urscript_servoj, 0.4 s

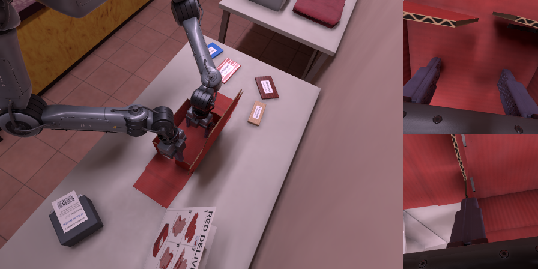R joints -6 20 -38 101 3 -70 40, 373 -123 886, 31 0 -95, 1 100 0, 0. L joints 11 10 -43 73 -45 -68 -6, 350 59 815, 0 0 -100, 100 -1 0, 81. Torso joints 638. Base. Camera 572 -433 1732, -18 45 -87, 85 51 9
servoj([-0.1066, 0.3421, -0.6658, 1.7581, 0.0438, -1.2253, 0.7008]) # right
rq_move(255) # right
servoj([0.1955, 0.1803, -0.7482, 1.2753, -0.7868, -1.1942, -0.1058]) # left
rq_move(36) # left
set_torso([0.638])
set_base([0.000, 0.000, 0.0000])

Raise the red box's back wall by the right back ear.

servoj([-0.1026, 0.3324, -0.6552, 1.7317, 0.0323, -1.2133, 0.6974]) # right
servoj([0.0910, 0.1190, -0.5354, 1.4620, -1.0203, -1.3985, -0.0428]) # left
rq_move(39) # left
set_torso([0.637])
